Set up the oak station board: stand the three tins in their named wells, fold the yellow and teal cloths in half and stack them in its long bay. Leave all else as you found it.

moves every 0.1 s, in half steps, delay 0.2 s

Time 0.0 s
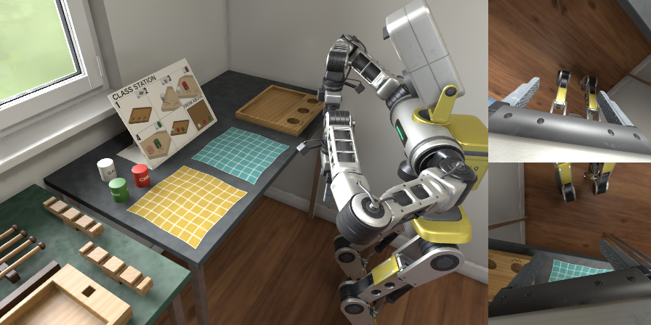C536 R567655514500600500489500401110e592612581 L556670447500600500511500599110e556630376

hold
R499500504500504500500
R496502509500512498500
R492504519498524498500
R488506528499538496497
R486508536499550496500
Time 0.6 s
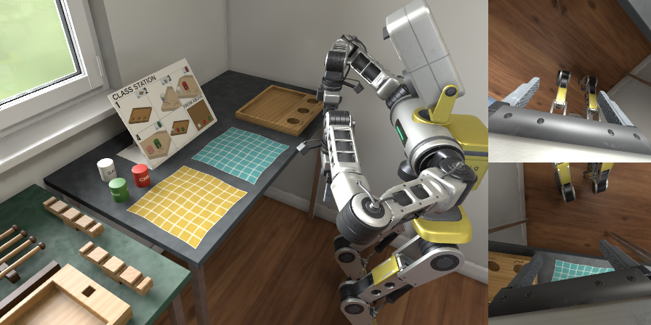C536 R567655516501600500483500401110e592612581 L556670447500600500511500599110e556630376

R483510541499556496500
R483510543497558495500
R483508543497558495497e530510521
R481510543497558495500e531508519
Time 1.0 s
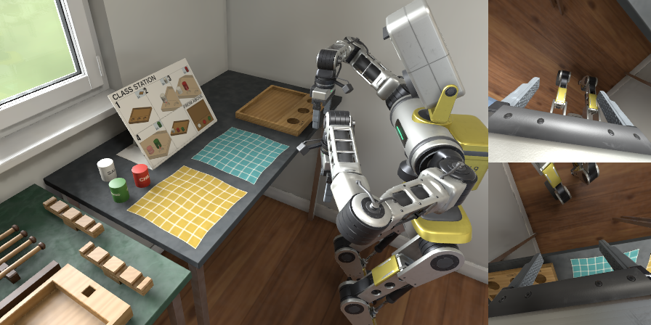C536 R563657524504600498447500415107e597615585 L556670447500600500511500599110e556630376

R481508543495558495500
R481510543495558497500
R481510543495558497496
R479510543494558499500
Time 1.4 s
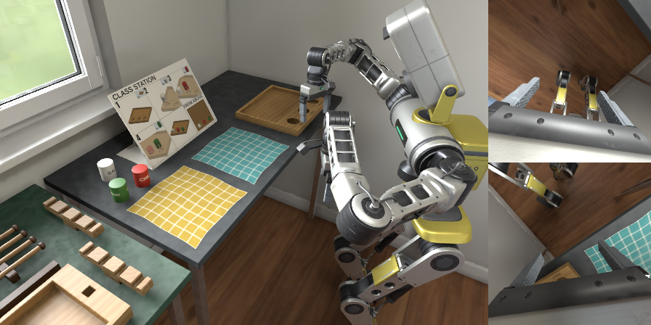C536 R559659533505600492416500446104e603618590 L556670447500600500511500599110e556630376

R479508543496558499500
R481508543496558499500
R479510543494560499497
R479510543494560501500
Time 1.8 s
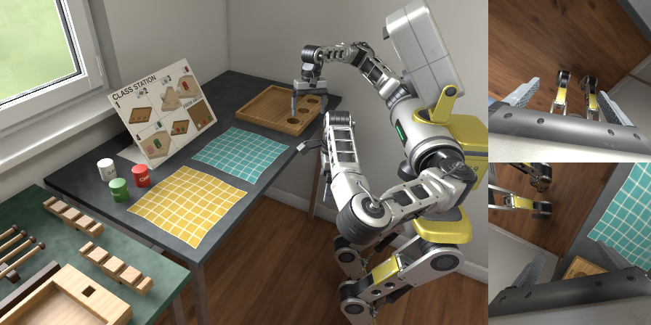C536 R555661543502599487401500488100e609622593 L556670447500600500511500599110e556630376

R476508544494558501500e527510510
R478508544495558503500e525506507
R478510544495558503497
R478510544495558503500
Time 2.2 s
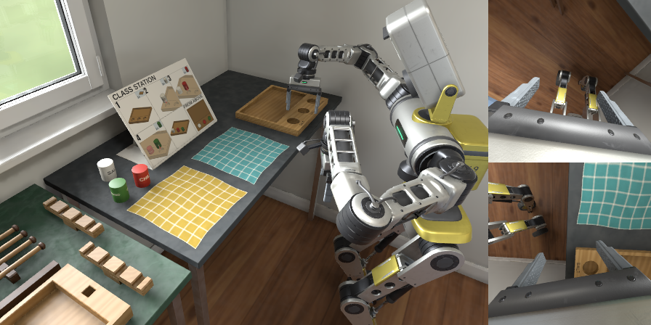C536 R550663552495598482405501532097e615625595 L556670447500600500511500599110e556630376

R476508546495558503500
R476508546495558505500
R478510546497558505497
R478510546497560505500
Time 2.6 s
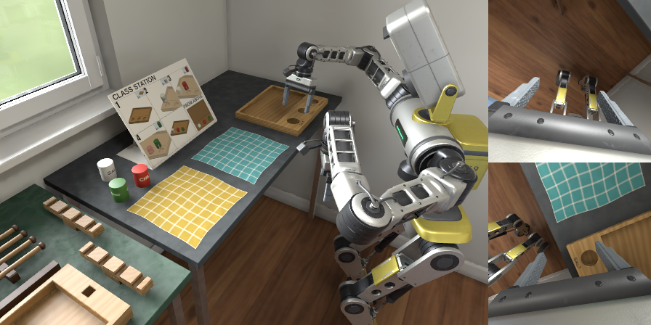C536 R545665562484597483429500570094e619627597 L556670447500600500511500599110e556630376

R478508546497560505500
R478508548499558506500
R479510551499558506497
R479510549499558506500
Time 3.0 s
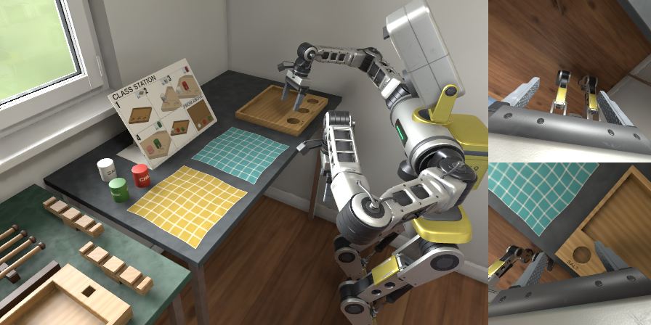C536 R540667573474596490466500594091e622629597 L556670447500600500511500599110e556630376

R479508549501558506500
R478508548501560504500e492494498
R479510549501560504497e490492498
R481508551503558507500e486494497
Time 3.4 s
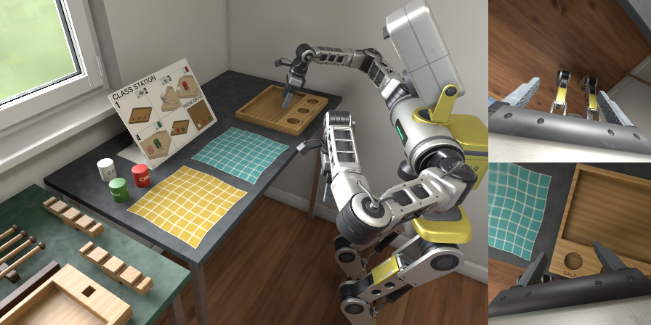C536 R536669583468595503510500599088e623630598 L556670447500600500511500599110e556630376

R483508552503558507500e484496497
R481508549503560505500e477494495
R483510550505560505497e475488493
R484510546505556505500e473488492
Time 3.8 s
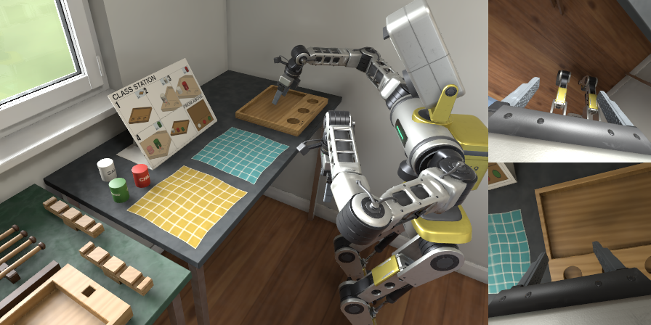C536 R532671595469593518552500585085e620629597 L556670447500600500511500599110e556630376

R487506544505550503500
R491506535504540501500
R493504521502528502500
R496502511502514502500
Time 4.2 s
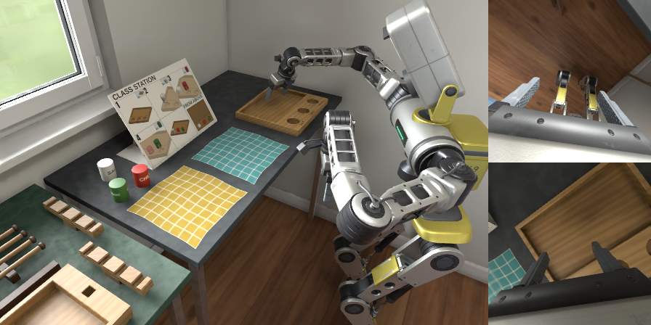C536 R529673604477592533582500558082e614627595 L556670447500600500511500599110e556630376

hold
hold
R500500500500500500500
B501500503
B505500512
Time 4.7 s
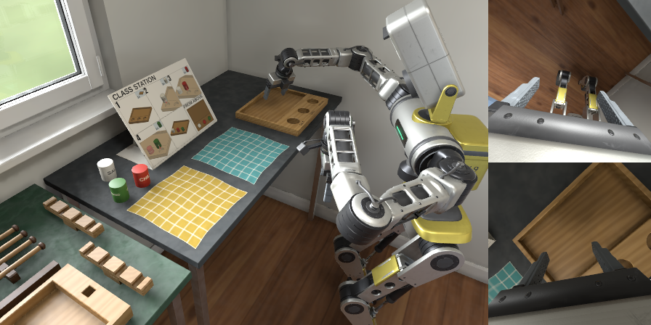C536 R528674607480591536587500550082e611626594 L556670447500600500511500599110e556630376

B511500525
R496500497 B516501537
B521501547
R498500498 L500500498 B524501556
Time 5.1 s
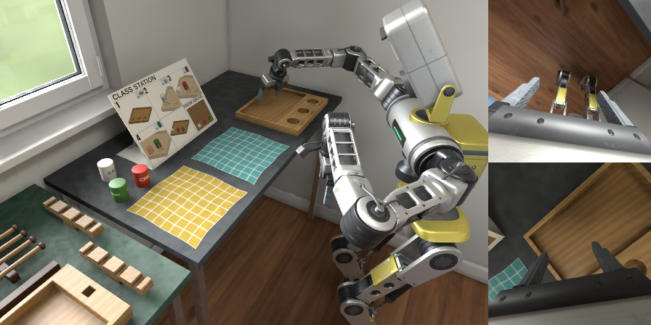C536 R518674601478591534584500554082e604626594 L554670443500600500506500600110e558630373

R496500497 B527501564
B530502571
B532502575
B533502576
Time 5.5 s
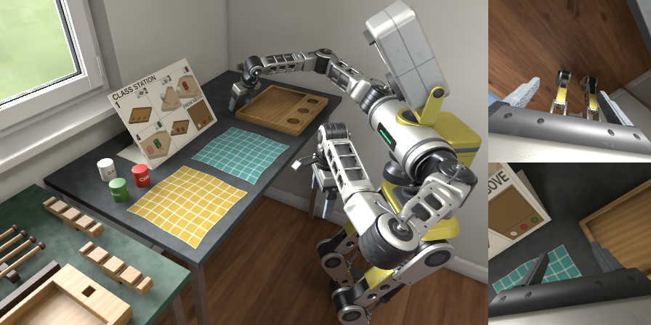C536 R485673577472591530573500568082e573626586 L549670428500600500488500599110e564630361

L500500498 B532503576
B531503574
B530502569
B527501563
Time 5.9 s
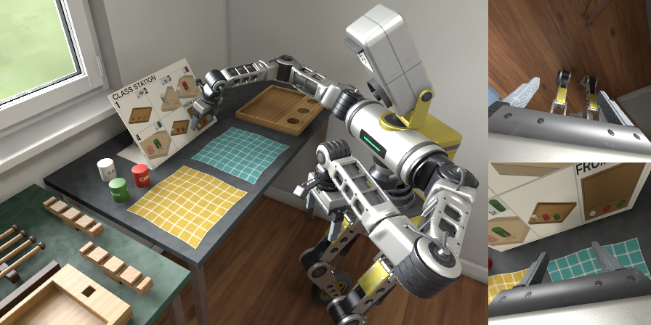C536 R449674539466591523556500583082e533626568 L546670408500600500465500594110e576630347

L500500502 B523501555
B519501546
B515501536
R502500502 L500500502 B510500524
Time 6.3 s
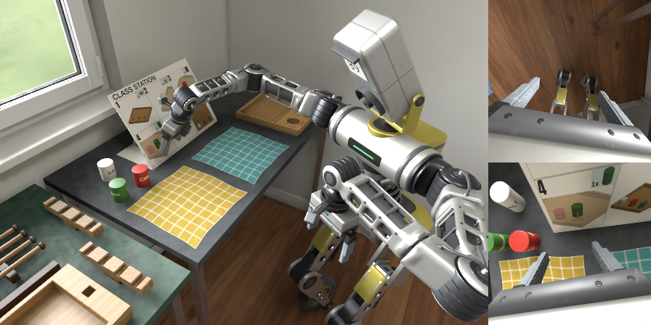C536 R428674503463591516540500592082e504626545 L547670392500600500449500586110e589630337

R501500504 B505500511
R501500506 B506500502
L500500502 B517500499
B532500500
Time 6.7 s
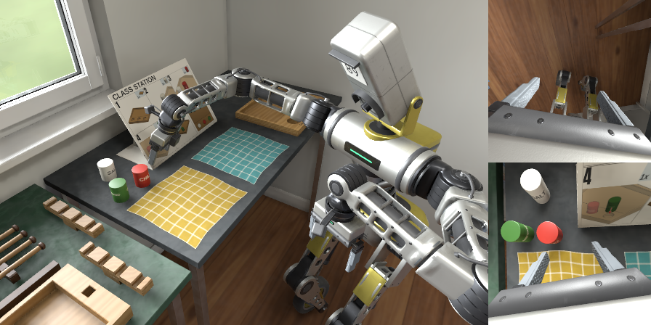C536 R423673491462591514534500594082e494626535 L548670387500600500444500583110e595630334

L495502497 B545500500
R498502498 B554500500
B558500500
B557500500
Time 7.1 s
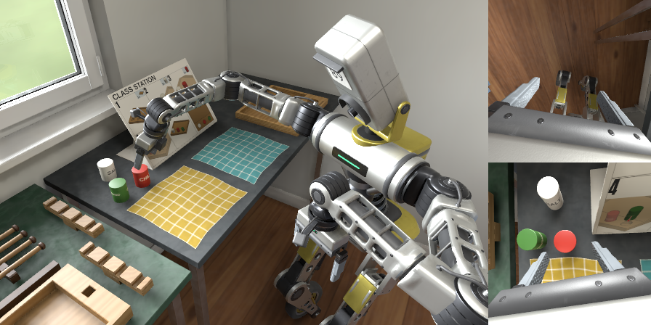C536 R410673483461591514534500594082e484626529 L536670379500600500444500583110e584630327

B552500500
B542500500
B530500500
B515500500
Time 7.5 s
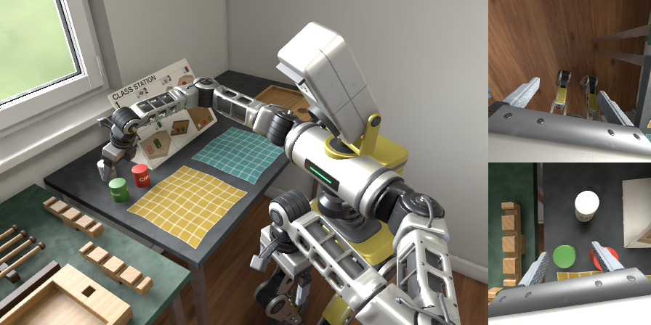C536 R390674469462591514534500594082e464626515 L515670366500600500444500583110e564630313

B508500494
B515499479
R500500502 B529499461
R494506501 L492502498 B540498449
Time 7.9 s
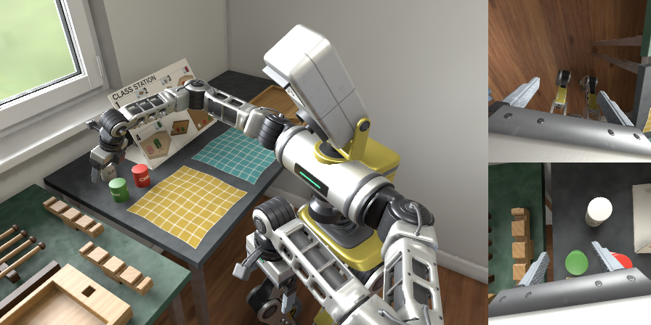C536 R385673468462591514535500594082e456626510 L509670362500600500445500583110e555630308

B541498448
B534499457
B521500474
hold
